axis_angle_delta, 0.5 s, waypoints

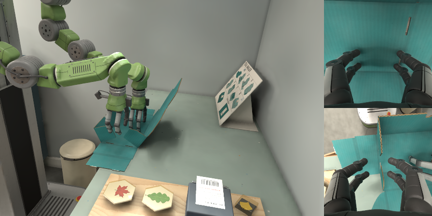R 462 -91 919, -3 9 -100, 8 99 9, 46, tips 19 -31 146, 18 31 147, -18 31 146, -18 -31 147. L 499 99 837, 1 0 -100, 2 100 0, 84, tips 18 51 146, 18 -49 146, -18 -50 146, -18 49 147. Base. Camera 726 -888 1381, -11 91 -41, 99 15 7

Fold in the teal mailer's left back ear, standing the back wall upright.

right position: 0.2 1.7 -7.9; rotation: -0.75 -0.28 0.60 6.6; gripper: 4.6; thumb: 0.0 -0.1 0.0; index: 0.0 0.1 0.0; middle: 0.0 0.0 0.0; ring: 0.0 0.0 0.0
left position: -0.4 0.1 -1.4; rotation: -0.32 0.88 -0.35 0.8; gripper: 6.9; thumb: 0.0 0.0 0.0; index: 0.0 1.0 0.1; middle: 0.0 0.0 0.1; ring: 0.0 -1.5 0.0
base: 0.0 0.0 0.0
